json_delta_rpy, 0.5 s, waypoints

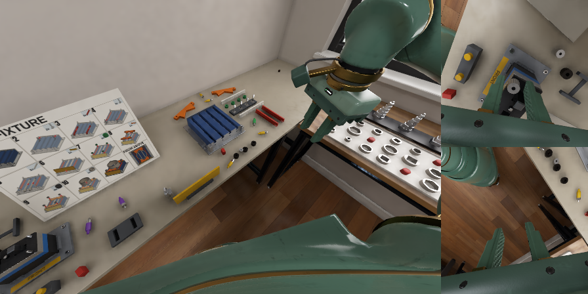R 309 -290 297, 0 -1 -100, 100 -3 0, 34. L 227 541 99, -1 0 -100, 73 69 -1, 31. Base. Camera 126 -18 552, 59 -15 -80, -25 -97 0

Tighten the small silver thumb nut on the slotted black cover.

{"right": {"position": {"x": -0.3, "y": -0.3, "z": -0.5}, "grip": 0.30}, "left": {"position": {"x": -0.8, "y": -0.5, "z": 0.7}, "rotation": {"roll": 0.5, "pitch": 0.1, "yaw": 63.6}, "grip": 0.21}, "base": {"forward": -0.1, "left": 0.2, "turn_left": -0.1}}
